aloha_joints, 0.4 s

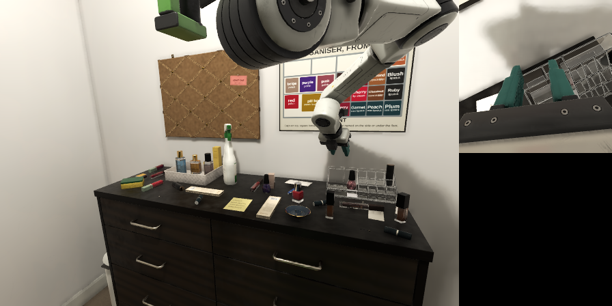R joints 40 100 -121 87 -133 48 93, 990 -89 154, 69 -22 -69, -30 -95 0, 40. Torso joints 563. Base. Camera 16 -87 361, 88 43 -22, 43 -90 -5
[0.695, 1.745, -2.104, 1.514, -2.323, 0.839, 1.623, 0.42, 0.563, 0.000, 0.000, 0.000]

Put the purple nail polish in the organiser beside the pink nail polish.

[0.683, 1.840, -2.121, 1.614, -1.973, 0.693, 1.245, 0.42, 0.563, 0.000, 0.000, 0.000]
